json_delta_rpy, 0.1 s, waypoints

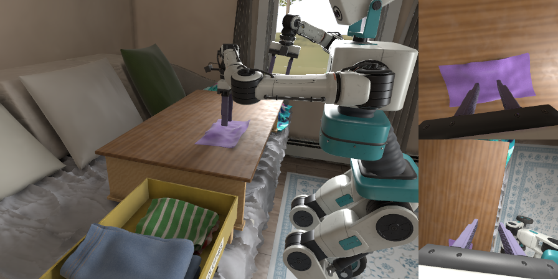R 345 -328 912, 14 0 -99, -99 -2 -14, 60. L 487 4 806, 0 0 -100, 2 -100 0, 50. Base. Camera 193 1060 1184, 30 -87 -39, -94 -33 2

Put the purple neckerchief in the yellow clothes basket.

{"right": {"position": {"x": 0.7, "y": 0.0, "z": -0.7}, "rotation": {"roll": 0.0, "pitch": -0.7, "yaw": -0.1}}, "left": {"position": {"x": 0.0, "y": -0.1, "z": -16.6}, "rotation": {"roll": 0.0, "pitch": 0.0, "yaw": 0.1}}, "base": {"forward": 0.0, "left": -0.1, "turn_left": -0.1}}
